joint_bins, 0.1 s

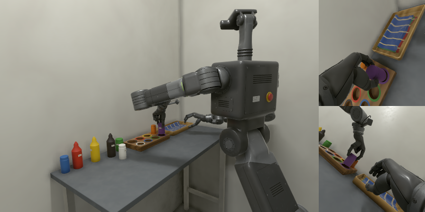R joints 21 42 -48 98 0 7 42, 493 -85 92, 55 54 -64, 45 45 77, 31, tips 15 24 124, 21 70 125, 4 70 125, -12 71 122, -28 73 109. L joints 71 35 -85 94 44 -61 55, 547 112 103, -1 0 -100, -98 21 1, 42, tips 14 -18 124, 23 -75 125, 6 -74 125, -10 -42 56, -22 -42 51. Torso joints 392. Base. Camera -572 827 448, 84 -53 -16, -54 -84 -3

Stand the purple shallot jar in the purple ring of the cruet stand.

128 128 128 128 128 128 128 83 128 128 128 128 128 128 128 128 128 128 128 128 128 128 128 127 128 128 128 127 129 128 71 128 128 128 128 128 128 128 128 128 128 128 128 128 128 128 128 128 128 128
